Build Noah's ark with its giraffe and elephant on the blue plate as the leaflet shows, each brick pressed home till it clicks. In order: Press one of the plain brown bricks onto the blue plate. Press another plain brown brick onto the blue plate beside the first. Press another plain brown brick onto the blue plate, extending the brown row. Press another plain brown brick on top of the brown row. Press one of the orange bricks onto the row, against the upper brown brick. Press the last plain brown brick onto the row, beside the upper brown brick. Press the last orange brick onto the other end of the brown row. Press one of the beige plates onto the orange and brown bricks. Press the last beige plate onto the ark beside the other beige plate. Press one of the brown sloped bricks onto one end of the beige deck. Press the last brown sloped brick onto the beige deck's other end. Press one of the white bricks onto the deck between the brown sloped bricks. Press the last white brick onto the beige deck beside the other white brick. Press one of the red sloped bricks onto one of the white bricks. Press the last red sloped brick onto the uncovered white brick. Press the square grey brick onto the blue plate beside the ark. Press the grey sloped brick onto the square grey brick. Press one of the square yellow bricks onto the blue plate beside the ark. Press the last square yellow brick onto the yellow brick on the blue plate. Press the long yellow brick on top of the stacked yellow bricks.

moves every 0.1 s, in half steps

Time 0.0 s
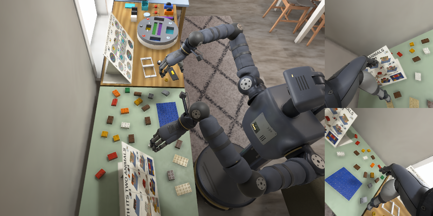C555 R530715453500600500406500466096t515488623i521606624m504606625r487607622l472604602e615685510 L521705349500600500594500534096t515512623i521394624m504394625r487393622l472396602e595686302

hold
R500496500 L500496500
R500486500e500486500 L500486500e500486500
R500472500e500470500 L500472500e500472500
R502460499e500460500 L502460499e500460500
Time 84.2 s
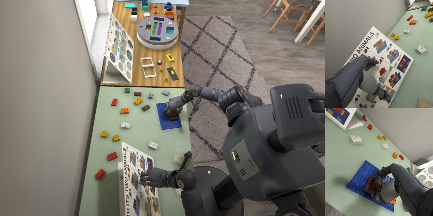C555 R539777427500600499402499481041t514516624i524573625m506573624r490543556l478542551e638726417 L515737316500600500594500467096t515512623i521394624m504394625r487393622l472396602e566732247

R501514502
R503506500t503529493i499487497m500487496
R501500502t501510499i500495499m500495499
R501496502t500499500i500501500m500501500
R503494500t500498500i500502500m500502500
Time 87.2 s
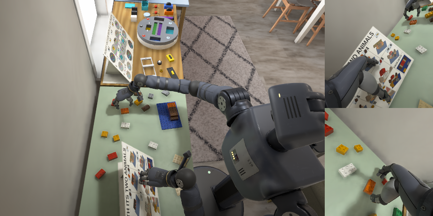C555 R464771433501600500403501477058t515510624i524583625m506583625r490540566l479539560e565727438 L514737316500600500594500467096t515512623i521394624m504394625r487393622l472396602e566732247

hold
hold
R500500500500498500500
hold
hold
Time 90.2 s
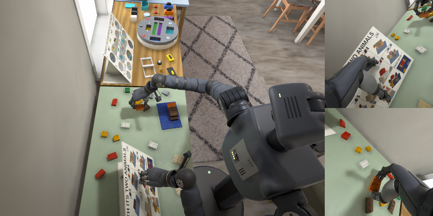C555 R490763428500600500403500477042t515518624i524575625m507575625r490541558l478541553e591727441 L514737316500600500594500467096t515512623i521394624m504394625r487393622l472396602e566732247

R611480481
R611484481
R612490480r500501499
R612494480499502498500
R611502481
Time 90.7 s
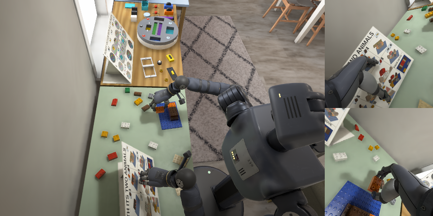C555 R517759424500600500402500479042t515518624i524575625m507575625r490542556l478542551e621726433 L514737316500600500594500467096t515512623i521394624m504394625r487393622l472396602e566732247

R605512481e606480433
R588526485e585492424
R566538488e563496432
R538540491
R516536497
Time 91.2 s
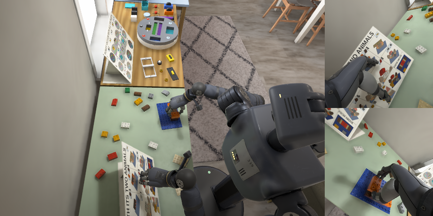C555 R540766420500600500402500479042t515518624i524575625m507575625r490542556l478542551e641723417 L514737316500600500594500467096t515512623i521394624m504394625r487393622l472396602e566732247

R504522499500500497500
hold
R500500500
hold
hold
R500506500498502501500
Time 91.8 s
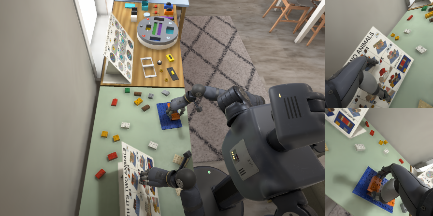C555 R541768420501600500402501479042t515518624i524575625m507575625r490542556l478542551e642723416 L514737316500600500594500467096t515512623i521394624m504394625r487393622l472396602e566732247

R503512500
R503516500500502503500
R501518502
R498516501
R500512503
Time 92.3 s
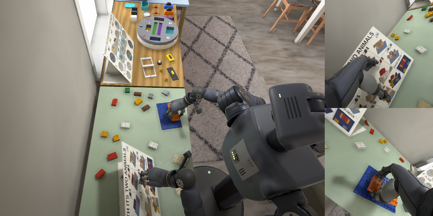C555 R541772420499600499402499481042t515518624i524575625m507575625r490542556l478542551e642724413 L514737316500600500594500467096t515512623i521394624m504394625r487393622l472396602e566732247

hold
R500502500
hold
hold
R500502500
R500506500500500497500
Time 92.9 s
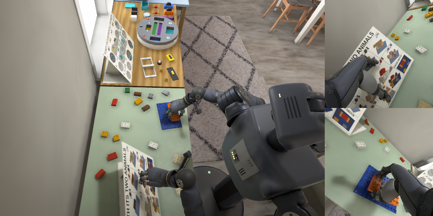C555 R541774420499600499402499481042t515518624i524575625m507575625r490542556l478542551e642725413 L514737316500600500594500467096t515512623i521394624m504394625r487393622l472396602e566732247

R500506500
R498504501500500500500
R500504500
R500504500
R500504500
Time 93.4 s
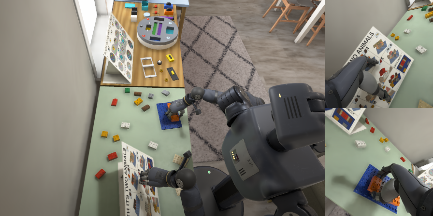C555 R541775420500600499402500481042t515518624i524575625m507575625r490542556l478542551e642725413 L514737316500600500594500467096t515512623i521394624m504394625r487393622l472396602e566732247

hold
hold
R501508502t504529493i499485497m499486496r499501500
R501514502t504535490i498482496m499483495
R501518502t504536489i498481495m499483494
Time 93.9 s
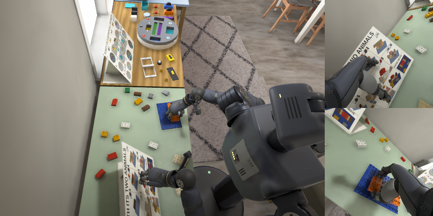C555 R541776420500600499402499481041t515518624i524574625m506575625r490543556l478542551e642725413 L514737316500600500594500467096t515512623i521394624m504394625r487393622l472396602e566732247

R500520503
R500520503i498482496
R501522502
hold
hold
R501514502
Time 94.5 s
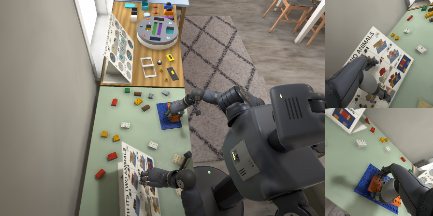C555 R541776420499600500402499480041t515517624i524574625m506574624r490543556l478542551e641725413 L515737316500600500594500467096t515512623i521394624m504394625r487393622l472396602e566732247

R501508502t502528493i499486497m500488497
R501504502t501510498i500495499m500496499
R503502500t500499500i500501500m500501500
R503500500t500498500i500502500m500502500
R503498500t500497500i500503500m500503500
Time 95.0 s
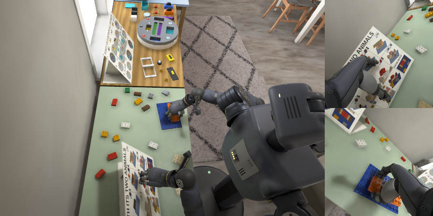C555 R541776420500600499402500481045t515516624i524575625m506575624r490543556l478542551e642725413 L514737316500600500594500467096t515512623i521394624m504394625r487393622l472396602e566732247

Rt500496500i500504500m500503500
R500498500t500493500i500508500m500508501r500499502l500499501
Rt500495500i500506500m500506501r500498506l501498505
Rt500498500r500499505l500499504
R500498500r500499503l500499503
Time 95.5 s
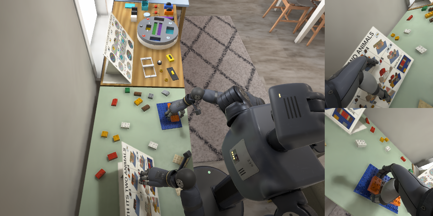C555 R541776420500600499402500481059t515509624i524583625m506583625r490541561l478540555e642725413 L514737316500600500594500467096t515512623i521394624m504394625r487393622l472396602e566732247

R500488500r500500502l500500502
R500476500r500500502
R500464500r500500502l501500502
R500460500r500500502
R500464500r500500502l500500502
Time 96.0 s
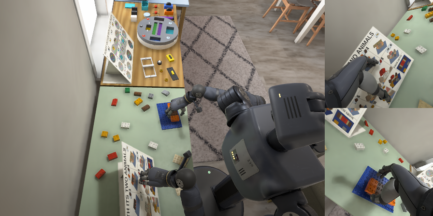C555 R541770420500600500402500481059t515509624i524583625m506583625r490541563l478540557e642723416 L514737316500600500594500467096t515512623i521394624m504394625r487393622l472396602e566732247

R500474500r500500502l500500502
R500486500
Rr500499501
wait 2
Ri499502500
Rt500495501i498507501m499490497
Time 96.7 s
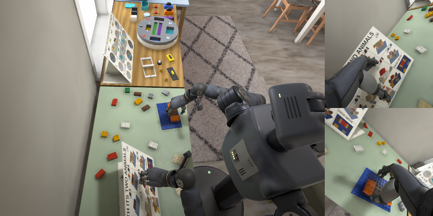C555 R541765420500600499402500481059t515509624i524584625m506583625r490540566l478540559e642722417 L514737316500600500594500467096t515512623i521394624m504394625r487393622l472396602e566732247

Rt500487501i495515501m498470481
Rt500482499i494517499m499463462
Rt501484498i494514498m501472458
Ri496508498
Rt500495499
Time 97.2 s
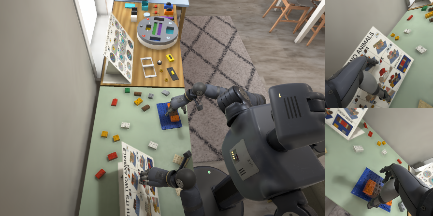C555 R541765420500600499402500481070t515489623i516605624m506544581r490540566l478540559e642722417 L514737316500600500594500467096t515512623i521394624m504394625r487393622l472396602e566732247

Rm500499494
Rm500501496
R502500487500492500500t500508501i500493501
R505502466500478500500t500512501i499488501e500494506
R505504451500462500500t500513501i499488501e493504504
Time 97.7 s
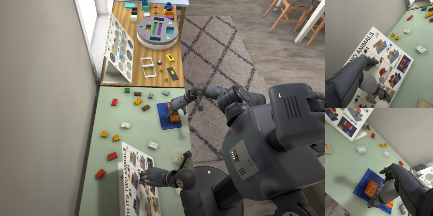C555 R541765417500600499404500474061t515495624i515597626m506544575r490540566l478540559e642721418 L514737316500600500594500467096t515512623i521394624m504394625r487393622l472396602e566732247

R506506445500450500500t500511497i500493499e483516502
R504506444500444500500t500511491i500492490e476526500
R504506444500444500500t500510491i500492491e472516513
R504506444500444500500t500510500i500493502m500500498r500500499l501500499e471502533
R507506444500444500500t500500499i500501498m500500499r500500501l501499500e467496544
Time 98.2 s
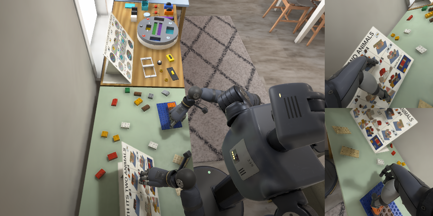C555 R543767402500600500428500431036t515512617i515583620m506544574r490540566l478540559e636725421 L514737316500600500594500467096t515512623i521394624m504394625r487393622l472396602e566732246

R507506444500444500500t500501497i501498497r500500501e460496548
R506506445500444500500t501510494i502488494m500500499r500500499l500500499e453500546
R505508435500452500500t501522494i502478495m500500497r500500497l500500497e454508532
R508510414500468500500t500499498i500502498m500500501r500501500l500500501e461520507
R510514399500482500500t500499501i500501499m500499500r500501499l501500500e471532485
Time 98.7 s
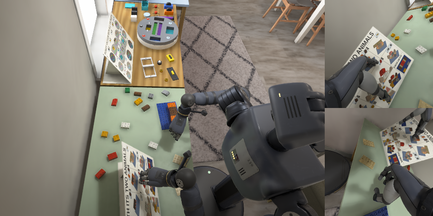C555 R545769384500600501465501406014t516526613i517567615m506544572r490540564l479539558e625726429 L514737317500600500594500467096t515512623i521394624m504394625r487393622l472396602e566732247

R511516396t499485500i498514497m500500502r500500502l500500502e475534480
R509518403t500497501i500502500r500500501l500501500e481534474
R508518417t501507498i501493497m500500498r500500498l500501498e487534464
R506520437t500497498i500503499m500500501r500500501l500500501e496530461
R506520458i499506498r500500501l500499501
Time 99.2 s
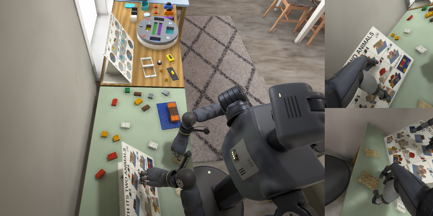C555 R547774361500600501468501405023t516520613i516573613m506544572r490540564l479540558e620736421 L514737316500600500594500467096t515512623i521394624m504394625r487393622l472396602e566732246

R503516476l500500501
hold
R500502500
Rl501500500
hold
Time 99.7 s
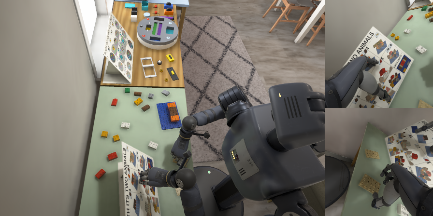C555 R547777358500600501468501405035t515512612i515582613m506544574r490540566l479540559e620737419 L514737316500600500594500467096t515512623i521394624m504394625r487393622l472396602e566732246

R499508498
R497522497497502500500
R497532497
R499536498
R500532500
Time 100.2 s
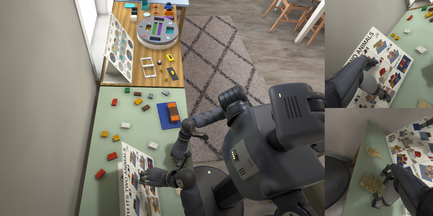C555 R547783357500600499467499406036t515512612i515582613m506544574r490540566l479540559e621737418 L514737316500600500594500467096t515512623i521394624m504394625r487393622l472396602e566732246

R500524500
R500518500
R500512500
R500508500t501505495i501495495
R502506499
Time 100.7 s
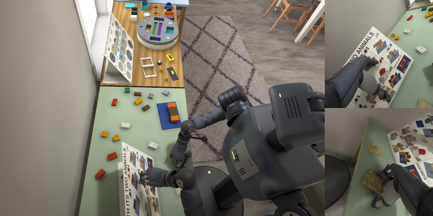C555 R547787357500600499467499406034t516513611i515581611m506544574r490540566l479540559e621737418 L514737316500600500594500467096t515512623i521394624m504394625r487393622l472396602e566732246

R502506499i501496496
R500506500t500504498i500497499
Rt501505499i501495500
R500502500t500501500i500499500
Rt500503499i500497499m500500499r500500499
Rt500504499m500500497r500500497l500500498
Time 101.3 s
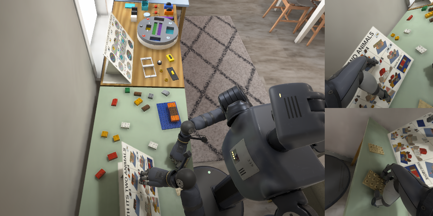C555 R547788357500600499467499406026t516518606i516576607m506544574r490540566l479540559e621737418 L514737316500600500594500467096t515512623i521394624m504394625r487393622l472396602e566732246

Ri501496499
Rm500500497r500500497l500500497
Rt500504499i501495499m500500497r500500497
Rt500505499m500500497l500500498
Ri500494499m500500497r500500497l500501498
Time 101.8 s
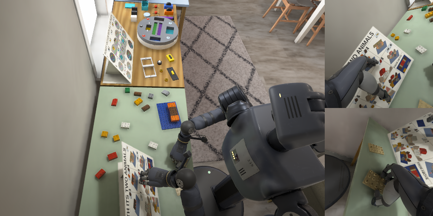C555 R547788357500600499467499406026t516519606i516576607m506544569r490540561l479540555e622737418 L514737316500600500594500467096t515512623i521394624m504394625r487393622l472396602e566732246

R498490507e503500500
R497470521t501506499i501493499m500500497r500501497l501501498
R496458541500488500500
R494458561500470497500t500507499i501493498m501500497r500501497l500501498
R491464569500456497500e438464585
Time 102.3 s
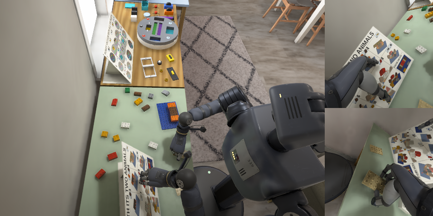C555 R546780367501600500481500402026t517518607i516575608m506544565r490541558l479541552e617733427 L514737316500600500594500467096t515512623i521394624m504394625r487393622l472396602e566732247

R489472567500448497500m500501498r500501498l500501498e432464574
R493480562500444497500e431464564
R493482559500444497500e431464554
R493482559502446496500m500500499r499501499e434464546
R491484560502446496500e436464539
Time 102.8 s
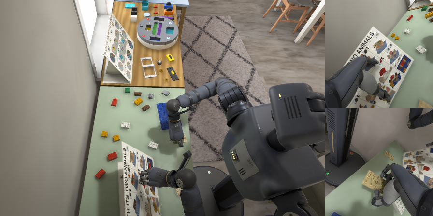C555 R544774384503600501531500405026t516518607i516575608m506545563r490542556l478542551e600723444 L514737316500600500594500467096t515512623i521394624m504394625r487393622l472396602e566732247

R491486560502444496500e439464534
R493488562502444496500
R494488561502444496500
R494488561503446497500
R494488561503446497500e450452525
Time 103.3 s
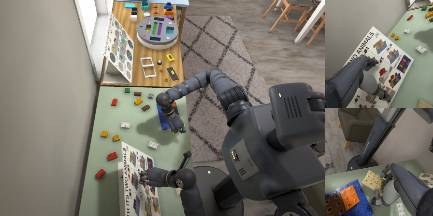C555 R542771401504600504574500432026t516518607i516575608m506545563r490542556l478542551e585713451 L514737316500600500594500467096t515512623i521394624m504394625r487393622l472396602e566732246

R493490559503444497500e445438529
R491490560504444499500e444428527
R493490562504444499500e449426523
R494490561503446497500e455426518
R495492562502446499500e461426513
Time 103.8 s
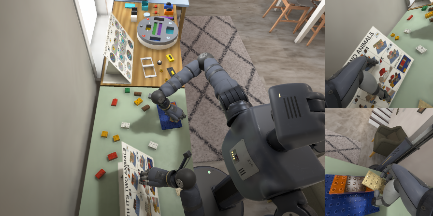C555 R540768417503600509597499478026t516518607i516575608m506545563r490542556l478542551e572695458 L514737316500600500594500467096t515512623i521394624m504394625r487393622l472396602e566732247

R494494563503444500500e471434509
R494496563503444500500e475440505
R494500563503452500500e488454505
R494506566503466500500
R494512558503482500500
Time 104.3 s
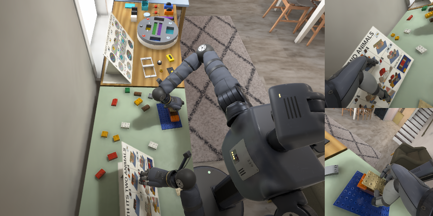C555 R538768433498599510598500517026t516518607i516575608m506545563r490542556l478542551e568683459 L514737316500600500594500467096t515512623i521394624m504394625r487393622l472396602e566732247

R497518539
R499518520
hold
hold
hold
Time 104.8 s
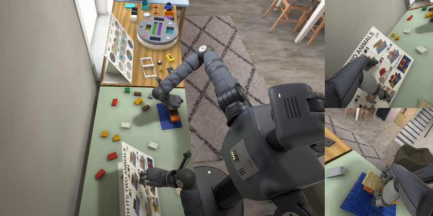C555 R537772438498599511598500520026t516518607i516575608m506545563r490542556l478542551e570684459 L514737316500600500594500467096t515512623i521394624m504394625r487393622l472396602e566732247

R501500502
R501502502497498500500
R502508499493498498500
R502512499493498498500
R500512500
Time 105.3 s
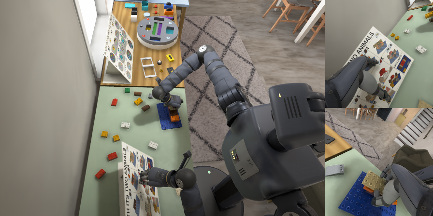C555 R537773438499600508598500521026t516518607i516575608m506545563r490542556l478542551e570684459 L514737316500600500594500467096t515512623i521394624m504394625r487393622l472396602e566732247

R500510500
hold
hold
hold
R502502499
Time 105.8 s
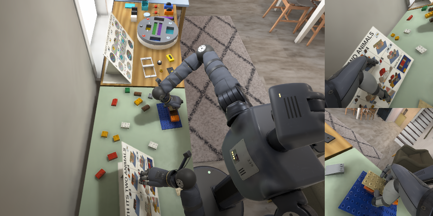C555 R537774438499600507598500521026t516518607i516575608m506545563r490542556l478542551e569683459 L514737316500600500594500467096t515512623i521394624m504394625r487393622l472396602e566732247

R502504499e494494500
R500504500
R500504500
R500504500
R500504500
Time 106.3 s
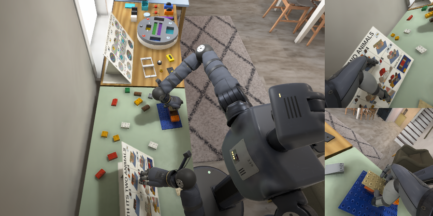C555 R537775438499600507598500521026t516519607i516576608m506545563r490542556l478542551e568683459 L514737316500600500594500467096t515512623i521394624m504394625r487393622l472396602e566732247

hold
hold
R500510500t500508498i501492497
R500514500i501492498
R501510502t500502500i500497500
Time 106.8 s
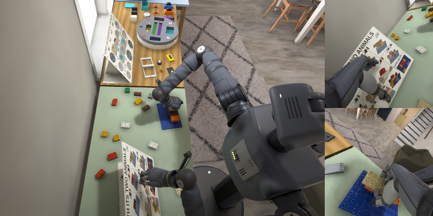C555 R537776438499600508598500521026t517519606i516576607m506545563r490542556l478542551e568684459 L515737316500600500594500467096t515512623i521394624m504394625r487393622l472396602e566732247

R501506502t500499501i500500501
R501502502t499497501i500502501
R500498500t499496503i499503503e504498502
Rt499495505i499504505
R502498499t499496504i499505506m500499505r500500503l500498503
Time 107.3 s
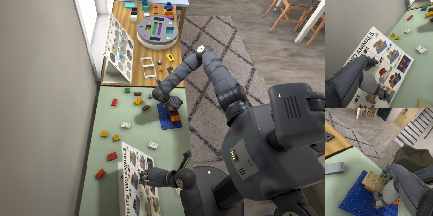C555 R537776438499600507598500521033t515514610i515580611m506545563r490542556l478542551e568684459 L514737316500600500594500467096t515512623i521394624m504394625r487393622l472396602e566732247

Ri500503503m500498507r500499503l500499502
Ri500501501m500498508r500498507l501498505
R500498500t501504495i501495494m500500507r500498508l501498507
R501490502t502512495i502488495m500501505
R501480502i502488496
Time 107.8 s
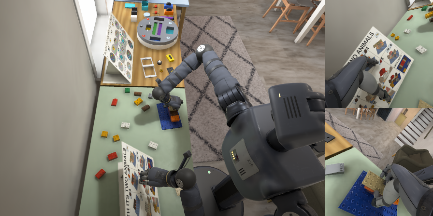C555 R537774438499600507598500521024t516519607i517574608m506543574r490540566l479539559e568683459 L514737316500600500594500467096t515512623i521394624m504394625r487393622l472396602e566732247

R502480499496502498500t501510499i501490499e520504504
R503486500492502499500t501508500e527514503
R503492503490502498500t501506500i501495500e525518502
R503498503490500498500i501496500e520514501
R500502500494500500500t500497498i501494498m500500499r500500499l500500499
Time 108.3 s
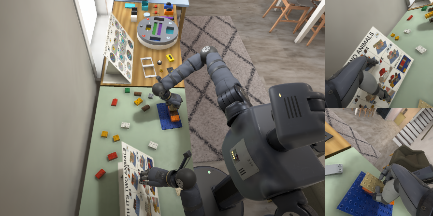C555 R538772439500600500598500520009t518530607i518565608m506544574r490540566l479539560e574686460 L514737316500600500594500467096t515512623i521394624m504394625r487393622l472396602e566732247

Rt500497500i500498500m500500501r501500500l500501500
R499504498t500499499i500498499m499500500
R500506500t500508497i501493497m500500498r500501498l500501498
R500506500t500502500i500499500m500500499r499500500l501500500
R500504500t500506499i500495499m500500499r499500499l500500499
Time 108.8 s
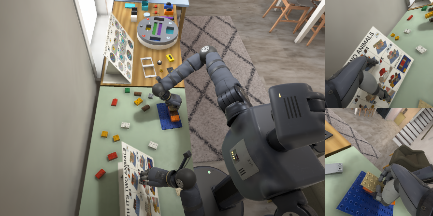C555 R538773438500600500598500520005t518531605i519559606m506543573r490540565l479540559e573685460 L514737316500600500594500467096t515512623i521394624m504394625r487393622l472396602e566732247

R500504500t500498502i499505502m500500502r500500502l500499501
R502508499t500499501r500500501
R500514497
R500520500
R500530500
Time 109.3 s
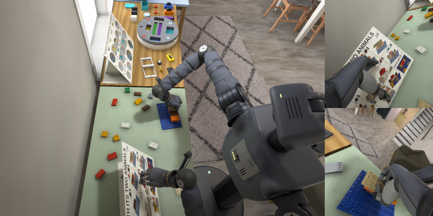C555 R538775438500600501598500520006t518532604i518563605m506543574r490540566l478539559e570683460 L515736316500600500594500467096t515512623i521394624m504394625r487393622l472396602e566732247

R501538502i499501503
R503538503t499500502i499501503m500500499
R504540505t499504502i500497502m500500497r500500498l501501498
R505542503t500508500i501492500r500500497
Rt501512497i502487498m500500497l501501497
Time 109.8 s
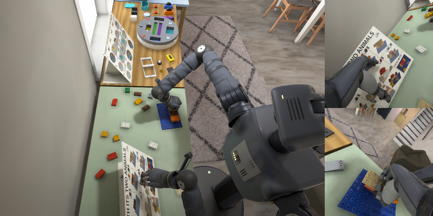C555 R537776438500600501598500521000t519537600i519560602m506543572r490540564l479540558e567683459 L515737315500600500594500467096t515512623i521394624m504394625r487393622l472396602e566732246

R497504505499500498500t500511499m500500497r500500497
Ri501494502m500500497r500500497l500500498 L495500507
Ri501494500m500500497l500500498
Rm500500497r500500497l500500498
Rt500503498m500500497l500501498
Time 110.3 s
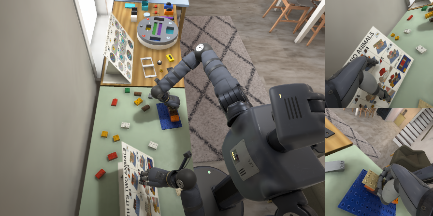C555 R537776438501600501598499521000t519542602i520554603m506543567r490540560l479540554e565681459 L515737316500600500594500467096t515512623i521394624m504394625r487393622l472396602e566732247

R500504503m500500497r500501497l500501498
R500502503m500500497l500501498e500498500
R500500503m500501498r500501498l500501498
Rt498490505i498509506m500500510r500499508l501498507
Rt499490503i498513506
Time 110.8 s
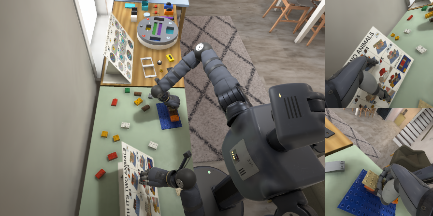C555 R537776438501600501598499521000t518539603i520555604m506543569r490540562l479540555e565680459 L514737316500600500594500467096t515512623i521394624m504394625r487393622l472396602e566732247

R502500499t499490503i497515506
Rt499491504i496513505r500500502l500500502
Rt499493503r500501501
Rt499494503i497506503
Rt499492503i497508502
